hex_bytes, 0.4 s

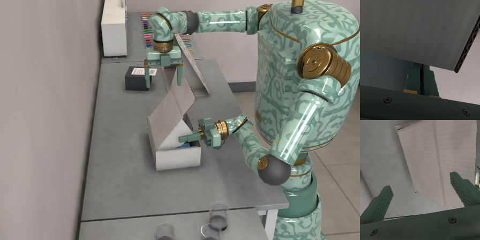R -52 586 1226, 0 100 -1, 98 1 19, 96. L 11 741 1118, -97 8 -24, 25 5 -97, 3. Base. Camera 856, 0 51 86, 100 -1 0

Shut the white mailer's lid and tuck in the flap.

8289429767F38077F41FC8008058077F4802814FFF800800800
